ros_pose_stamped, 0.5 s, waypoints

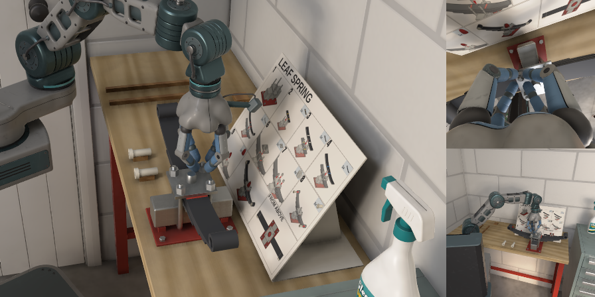R 315 -447 134, 0 0 -100, -100 -7 0, 21, tips 0 -20 157, 19 0 157, 0 20 158, -20 0 157. Base. Camera -389 -1307 913, 55 62 -56, 77 -64 5
pose: {position: {x: 0.3147, y: -0.4467, z: 0.1342}, orientation: {x: -0.733, y: 0.681, z: -0.001, w: 0.001}}
gripper: {position: 0.0211}
thumb: {thumb_x: 0.0000, thumb_y: -0.0198, thumb_z: 0.1569}
index: {index_x: 0.0190, index_y: 0.0000, index_z: 0.1572}
middle: {middle_x: 0.0000, middle_y: 0.0203, middle_z: 0.1576}
ring: {ring_x: -0.0201, ring_y: 0.0000, ring_z: 0.1569}
base: {forward: 0.0000, left: 0.0000, turn_left: 0.000}

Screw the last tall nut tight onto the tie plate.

pose: {position: {x: 0.3146, y: -0.4472, z: 0.1342}, orientation: {x: -0.979, y: 0.202, z: 0.000, w: 0.001}}
gripper: {position: 0.0220}
thumb: {thumb_x: 0.0000, thumb_y: -0.0203, thumb_z: 0.1567}
index: {index_x: 0.0198, index_y: 0.0000, index_z: 0.1572}
middle: {middle_x: 0.0000, middle_y: 0.0204, middle_z: 0.1575}
ring: {ring_x: -0.0205, ring_y: 0.0000, ring_z: 0.1571}
